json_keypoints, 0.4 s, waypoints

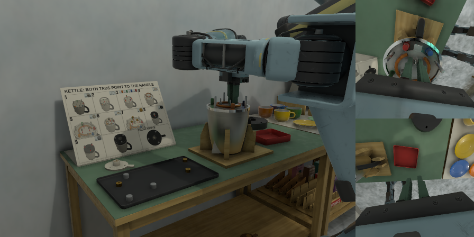R 393 -329 297, -1 0 -100, 1 -100 0, 16. L 449 -23 210, -1 0 -100, -99 17 1, 13. Base. Camera -159 874 395, 69 -68 -23, -70 -71 0
{"right": {"points": [394.5, -329.0, 417.0, 393.0, -310.9, 297.0, 393.2, -346.8, 297.0]}, "left": {"points": [449.4, -22.8, 329.7, 432.5, -20.3, 209.8, 465.0, -25.9, 209.6]}, "base": [0.0, 0.0, 0.000]}

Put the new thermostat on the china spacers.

{"right": {"points": [394.7, -328.7, 417.1, 393.2, -310.6, 297.1, 393.4, -346.5, 297.1]}, "left": {"points": [449.6, -23.0, 329.7, 425.7, -19.4, 209.8, 471.9, -26.8, 209.5]}, "base": [-0.8, 0.5, 0.000]}
